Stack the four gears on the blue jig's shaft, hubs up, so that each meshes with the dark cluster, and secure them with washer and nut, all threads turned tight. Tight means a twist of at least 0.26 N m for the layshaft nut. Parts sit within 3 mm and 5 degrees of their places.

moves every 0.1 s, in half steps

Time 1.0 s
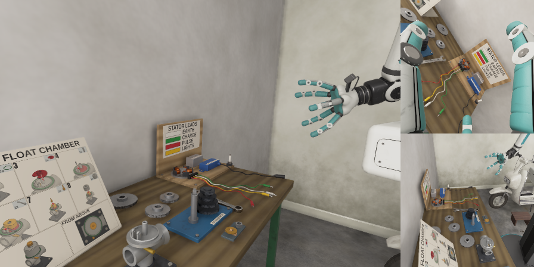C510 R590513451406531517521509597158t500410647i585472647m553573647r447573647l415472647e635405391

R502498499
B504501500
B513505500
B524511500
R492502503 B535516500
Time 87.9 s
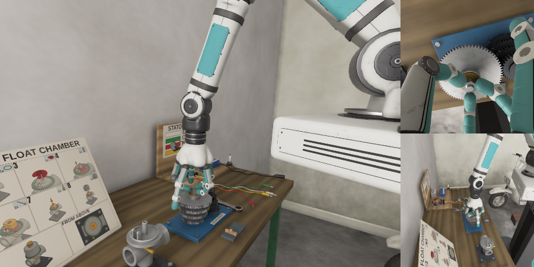C510 R498575413501600500598499481022t500483632i591470645m519507632r492518633l409471644e538419396

Ri515495491m500512501r495502500l484495491
Ri517495488m496510501r496500500l485495490
Rt500499500i513496490m495505500r498498500l487496491
Ri509497493l491497493
hold
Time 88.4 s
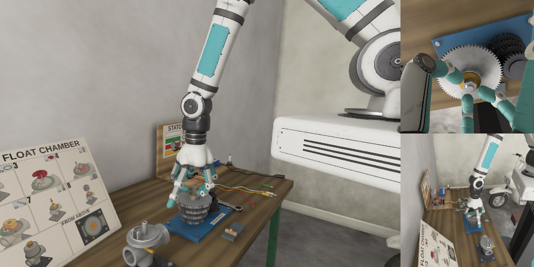C510 R499575413501600500598499481028t500478633i611464630m514518633r487518633l389464631e538419396

Ri503499498l498499498
hold
hold
R504500499500464500500i501500499
R504500499500426500500
R504500499500408500500l498499498
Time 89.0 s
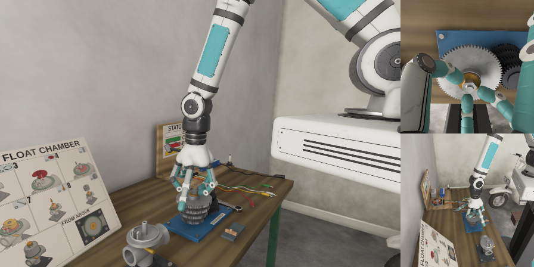C510 R499575413501600500599499515028t500478633i611464631m514518632r487518633l389464631e538420396

R503498501498408501500
R503498501498408501500
R503498501501408502500
R503498501501408502500
R503498501500408500500t500502500m499499500r501498500
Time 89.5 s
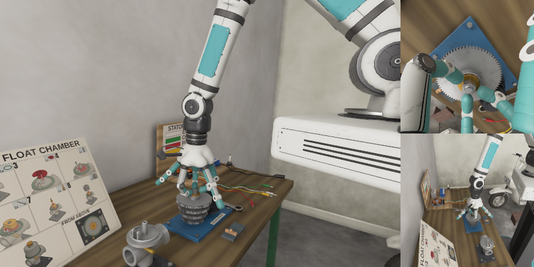C510 R499575413500600500554500584028t500478633i611464631m513518632r487518633l387463629e538419396

R502498503500408500500t500505500m497496500r503496500
R504498502500414500500r503496500
R503498501500446500500t500505500m497496500r503496500
R503498501500480500500t500505500m497496500r503495500
Rt500505500m497496500r501499499
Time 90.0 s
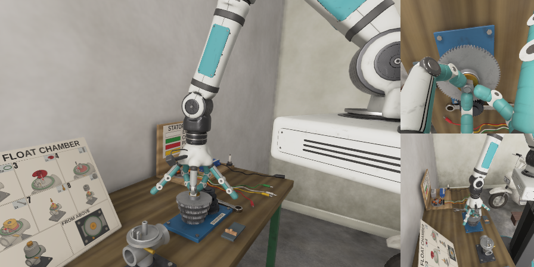C510 R499575414500600500506500600016t500485633i611464631m510514633r490513634l387463629e538419396

Rt500500499m500499499r502499498l501500500
Rt500507493i500500499m496494494r506493493l502501502
Rt500514487i497501502m492489489r510487488l505502504
Rt500514489i494502505r509488489l506502505
Ri494502505l506502505
